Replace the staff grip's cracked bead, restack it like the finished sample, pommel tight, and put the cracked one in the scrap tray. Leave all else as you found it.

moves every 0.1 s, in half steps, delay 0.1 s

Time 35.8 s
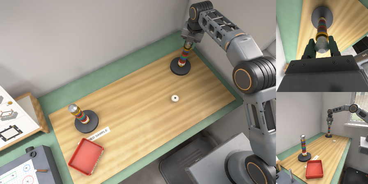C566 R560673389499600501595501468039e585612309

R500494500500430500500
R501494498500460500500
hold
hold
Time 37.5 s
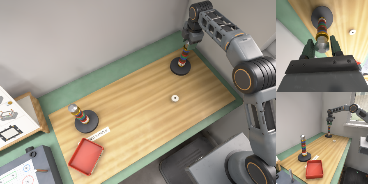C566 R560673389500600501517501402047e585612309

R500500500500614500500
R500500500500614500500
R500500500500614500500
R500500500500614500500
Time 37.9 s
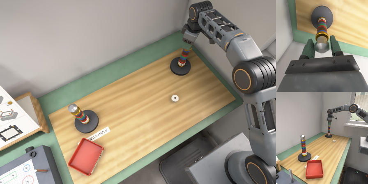C566 R560673389500600501439500421047e585613309

R500500500500614500500
R500500500500614500500
R500500500500614500500
R500500500500614500500
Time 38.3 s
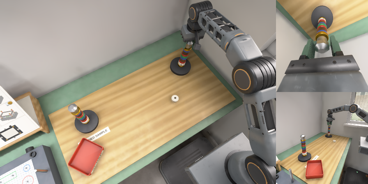C566 R560673389500600501402500482047e585613309

R500500500500614500500
R501500498500614500500
R501500498500614500500
R500500500500614500500
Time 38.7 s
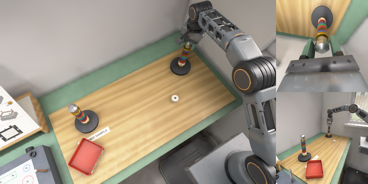C566 R560673389500600500428500569047e585613309

R499500502500614500500
R500500500500614500500
R500500500500616500500
R500498500500614500500
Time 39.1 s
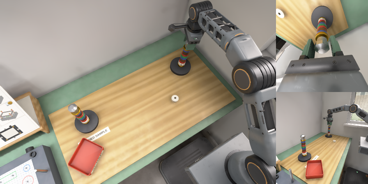C566 R560673389500600500503500600047e585613309

R500500500500614500500
R500500500500612500500
R500500500500594500500
R500500500501570498500
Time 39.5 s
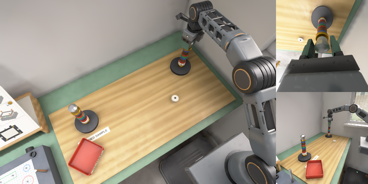C566 R560673389499600500575501567047e585613309

R500500500501540498500
R500500500500514500500
hold
R500500500500500500488
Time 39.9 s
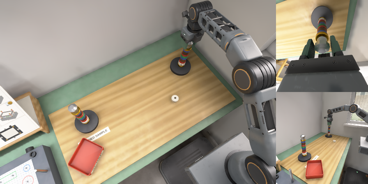C566 R560673389500600500589500546047e585613309

hold
hold
hold
hold
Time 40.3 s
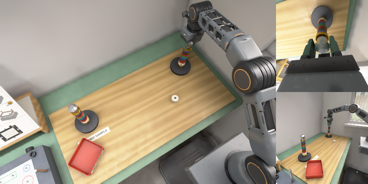C566 R560673389500600500589500546039e585613309

hold
R500500500500494500500
R500500500500472500494
R500500500500446500500
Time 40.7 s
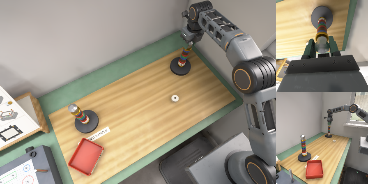C566 R560673389500600500587500549039e585613309

R500500500500418500500
R500500500500398500500
R500500500500390500500
R500500500500388500500
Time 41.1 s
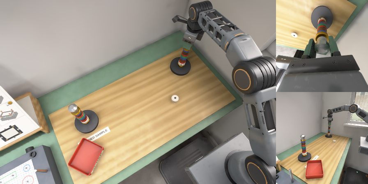C566 R560673389500600501541500591039e585613309

R502500501500386500500
R502500501499386502500
R502500501500386500500
R500500500500384500500
